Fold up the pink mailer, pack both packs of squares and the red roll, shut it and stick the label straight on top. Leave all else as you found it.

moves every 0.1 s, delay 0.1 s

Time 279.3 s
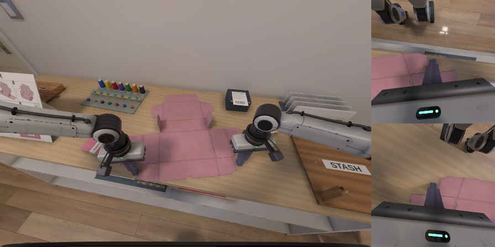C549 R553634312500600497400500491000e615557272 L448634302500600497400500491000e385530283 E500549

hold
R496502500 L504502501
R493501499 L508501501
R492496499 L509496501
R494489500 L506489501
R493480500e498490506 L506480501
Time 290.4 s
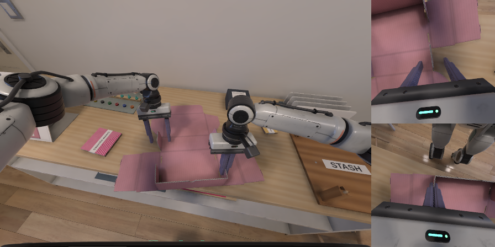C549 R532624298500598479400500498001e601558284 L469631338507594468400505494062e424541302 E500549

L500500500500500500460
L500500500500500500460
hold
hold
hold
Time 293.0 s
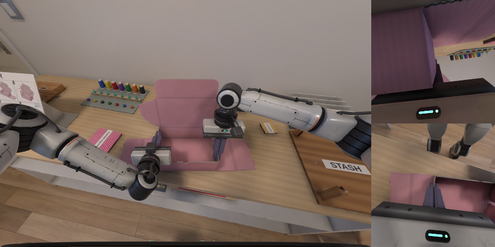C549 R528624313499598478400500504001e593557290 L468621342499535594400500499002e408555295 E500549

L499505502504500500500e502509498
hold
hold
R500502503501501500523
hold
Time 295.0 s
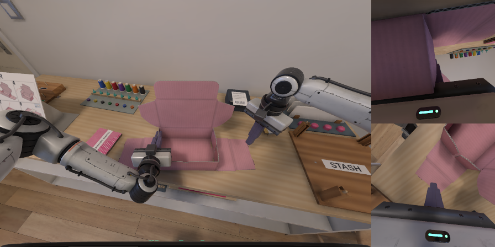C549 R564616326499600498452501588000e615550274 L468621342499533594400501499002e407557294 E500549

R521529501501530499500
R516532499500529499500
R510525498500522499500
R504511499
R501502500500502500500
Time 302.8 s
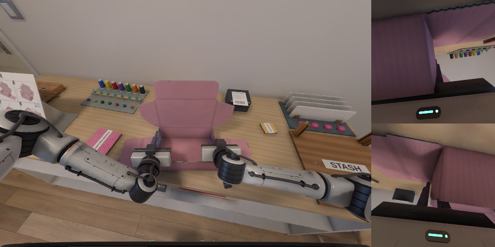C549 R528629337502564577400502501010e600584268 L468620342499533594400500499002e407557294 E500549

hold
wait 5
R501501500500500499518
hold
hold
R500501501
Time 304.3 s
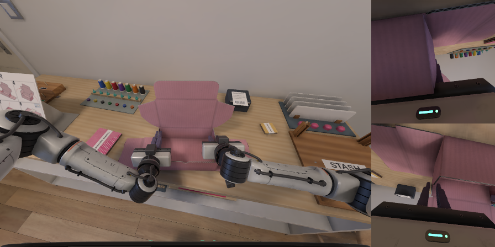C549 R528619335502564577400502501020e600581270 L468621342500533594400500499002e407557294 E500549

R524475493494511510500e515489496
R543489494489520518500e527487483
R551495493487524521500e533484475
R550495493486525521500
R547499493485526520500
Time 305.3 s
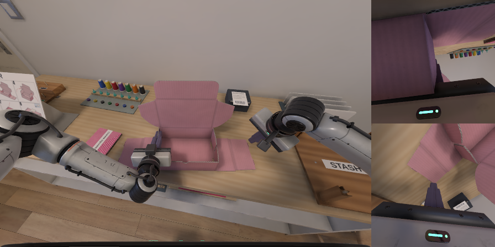C549 R566616328506594534450474583000e618570257 L468621342500533594400501499002e407557294 E500549

R520534495478536510500
R517531495480532509500
R509518497488519505500
hold
R500500501500501500500
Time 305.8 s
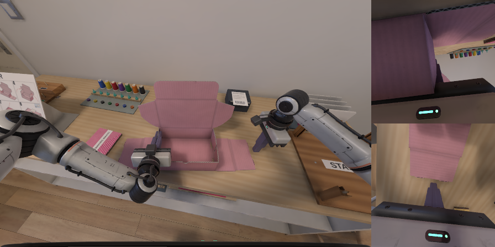C549 R574630325500600500501500600000e612576262 L468621342500533594400500499002e407557294 E500549

hold
hold
R499509500500500499500
R497516499500500498500
R493513500
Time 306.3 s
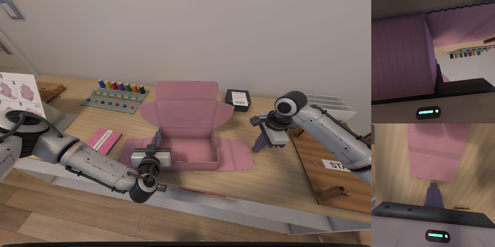C549 R574632325501600500502500600000e612576262 L468621342500533594400500499002e407557294 E500549

R491505501
R493502501
R495502501
hold
hold
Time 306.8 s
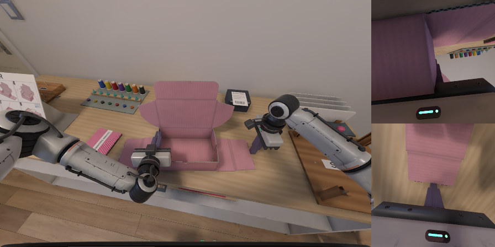C549 R571634325502600500502500600000e610578263 L468621342499533594400500499002e407557294 E500549

R496499501
R496495501
R495490500
R494487500
R491483500
R488479500e501490510
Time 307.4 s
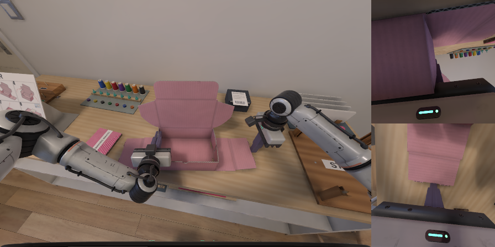C549 R571629325503600500502500600000e609577264 L468621342499533594400500499002e407557294 E500549

R483478500e502485513
R482481500e500486513
R486489500e499492508
hold
hold
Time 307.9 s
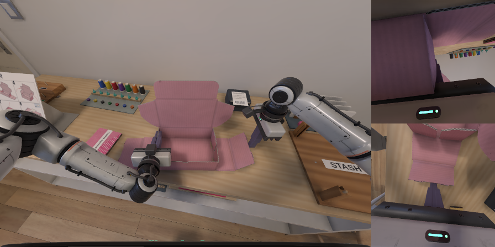C549 R565621325503600500502500600000e610571269 L468621342499533594400500499002e407557294 E500549

R498501500
hold
R496498500
R496497500e502494503
R508502500e510489496
R522510500500500500500e515491488
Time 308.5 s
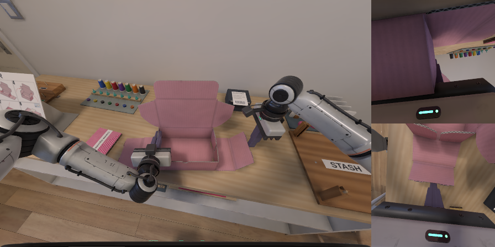C549 R565620325502600500501500600000e610570270 L468620342499533594400500499002e407557294 E500549

R522522500
R514530500
R505528501
R499521501
R495511501
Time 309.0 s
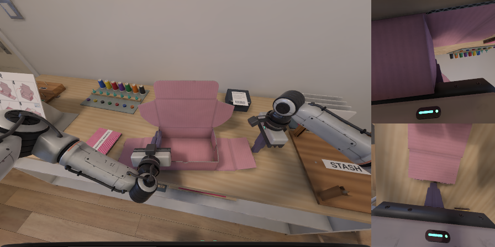C549 R573632325502600500502500600000e615570264 L468620342499533594400500499002e407557294 E500549

R494502501
R496499501
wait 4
R498500501
hold
hold
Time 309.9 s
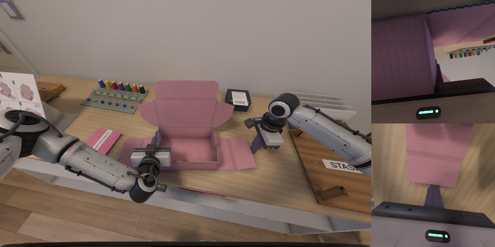C549 R571633325502600500502500600000e613571265 L468620342499533594400500499002e407557294 E500549

hold
R496491500500500501500
R492481500500500503500
R488477500500500506500
R486479500500500509500
R484484500500500513500
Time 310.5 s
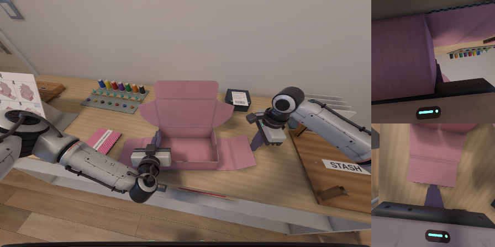C549 R568627325498600500502500600000e614570265 L468620342499533594400500499002e407557294 E500549

R481490500500500517500
R480498501500500520500
R480505501501500520500
R482513501503501519500
R485518501505502517500
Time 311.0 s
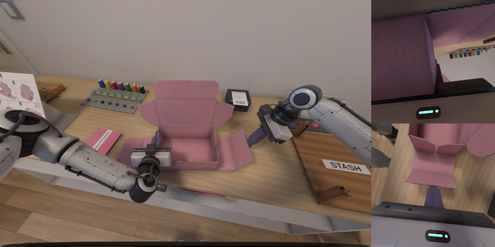C549 R559622325467595501502499600000e617571260 L468620342499533594400500499002e407557294 E500549

R490520501506503513500e508505476
R493517501508502509500
R491505501515497502500
R494487504524492494500
R494480504532483487500
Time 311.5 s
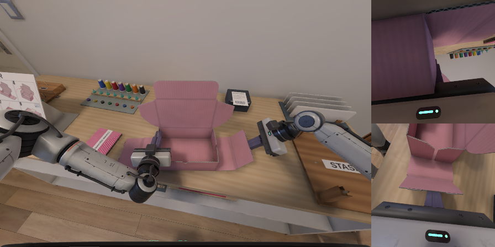C549 R553629326450584519502479598000e622572245 L468621342500533594400501500002e407557294 E500549

R492480505538477482500
R490482506540475479500
R488483506540475477540
R488486505539477477540
R489489503536480478540
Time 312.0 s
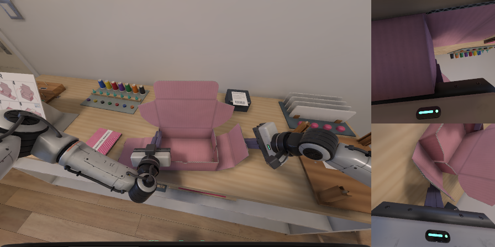C549 R549619329463574555455433559000e627567238 L468621342500533594400500500002e407557294 E500549

R491494503532484482540
R493497504527488487527
R494501505518492498500
R491504507509496507500
R484502509503499507500
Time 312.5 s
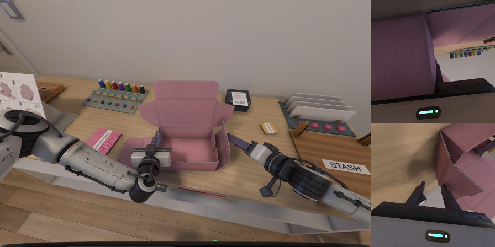C549 R544615330461546580427431504054e625572226 L468621342499533594400500499002e407557294 E500549

R478497510500500502500
R473494512499500494500
R473493512499500488500
R475494511499500483500e478519538
R476495509500500481500e473519540
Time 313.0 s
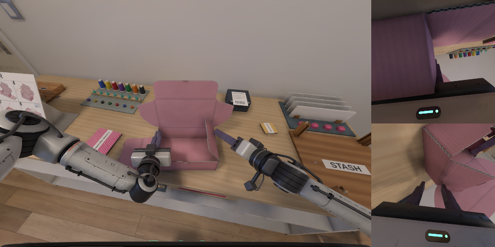C549 R531613336463546581424436501054e615585238 L467621342498533594400500498002e407557294 E500549

R480501504499500478500
R486504501498500475495
R492507501499500475500 L501505501
R496510501499500476489
R499513500499500476500
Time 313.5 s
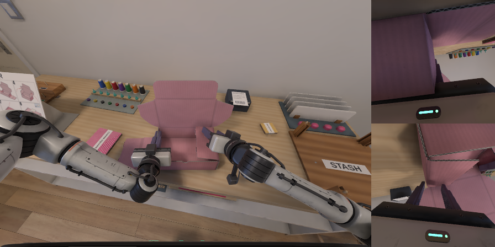C549 R523612338482556581405469501054e602592253 L467621342498533594400500498002e407557294 E500549

R499513500499500478496
R501516501499500486500e486502511
R501518501498500495500e498500502
R504522500499500499500e504501494
R507525500499500500497
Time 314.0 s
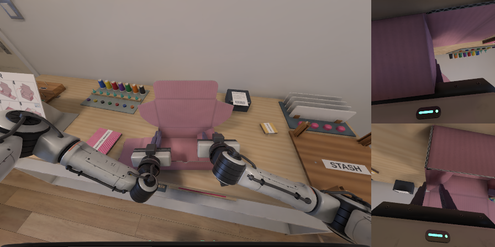C549 R523618338501560580400500502040e592595260 L467621342498533594400500498002e407557294 E500549

R511526500496500499500
R513524500494500499462
R510515501
R509512500497501498500
hold
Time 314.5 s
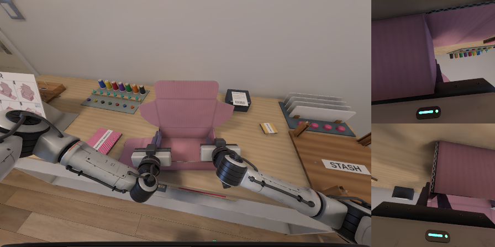C549 R526626338499562579400499501020e596595257 L468621342499533594400500499002e408557294 E500549

hold
R501511500
hold
hold
R502509502500500497506
R503508503502500495500
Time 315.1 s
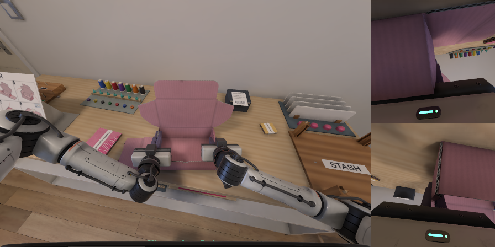C549 R528627338502562578400501501008e596595257 L468621342499533594400500499002e407557294 E500549

R504513503503500495500
R504519504
R504523503502501496500
R504525502500501496524
R504522501500501496500
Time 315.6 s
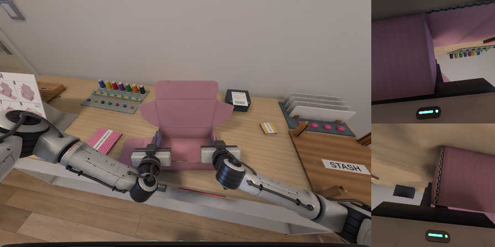C549 R528629339503560580400504501020e596595256 L468621342499533594400500499002e407557294 E500549

hold
hold
R503513504505501498500
R505511505507501494500
R507510506508501490500
